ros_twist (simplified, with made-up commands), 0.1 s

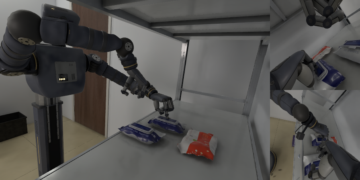R 537 55 143, -14 -19 -97, 57 79 -24, 28, tips 16 17 107, 16 77 107, 6 44 74, -10 40 67, -21 39 60. L 663 173 53, 51 -15 -85, -81 25 -53, 0, tips 21 -44 80, 16 -53 126, 6 -44 74, -10 -40 66, -22 -39 60. Camera 896 -475 328, -54 81 -22, 82 56 7

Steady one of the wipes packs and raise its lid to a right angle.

right_twist: {linear: {x: 0.000, y: -0.001, z: 0.000}, angular: {x: 0.00, y: 0.00, z: 0.00}}
right_gripper: {position: 0.028}
right_thumb: {thumb_x: 0.000, thumb_y: 0.000, thumb_z: 0.000}
right_index: {index_x: 0.000, index_y: 0.000, index_z: 0.000}
right_middle: {middle_x: 0.000, middle_y: 0.000, middle_z: 0.000}
right_ring: {ring_x: 0.000, ring_y: 0.000, ring_z: 0.000}
right_little: {little_x: 0.000, little_y: 0.000, little_z: 0.000}
left_twist: {linear: {x: -0.086, y: -0.054, z: -0.001}, angular: {x: 0.00, y: 0.00, z: 0.00}}
left_gripper: {position: 0.000}
left_thumb: {thumb_x: 0.000, thumb_y: 0.000, thumb_z: 0.000}
left_index: {index_x: 0.000, index_y: 0.000, index_z: 0.000}
left_middle: {middle_x: 0.000, middle_y: 0.000, middle_z: 0.000}
left_ring: {ring_x: 0.000, ring_y: 0.000, ring_z: 0.000}
left_little: {little_x: 0.000, little_y: 0.000, little_z: 0.000}
